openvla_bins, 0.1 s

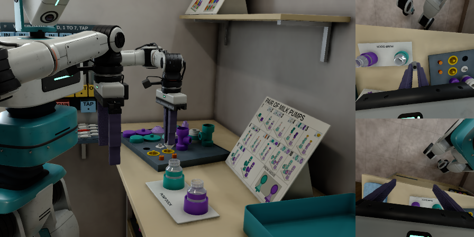R -165 74 907, -3 97 25, -35 -25 90, 128. L -28 73 1272, -4 97 26, -49 -24 84, 15. Base. Camera 529, 3 -97 -25

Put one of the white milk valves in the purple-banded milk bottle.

128 128 128 128 128 128 255 134 130 111 128 135 130 19 128 128 128
